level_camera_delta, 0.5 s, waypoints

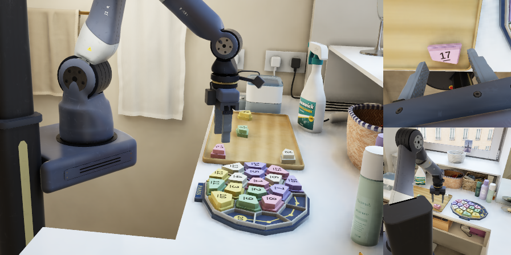R 90 349 1098, 1 100 -1, 19 -1 -98, 62. Base. Camera 414, 1 29 96, 100 -4 0

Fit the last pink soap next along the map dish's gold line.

R499502502501502500500
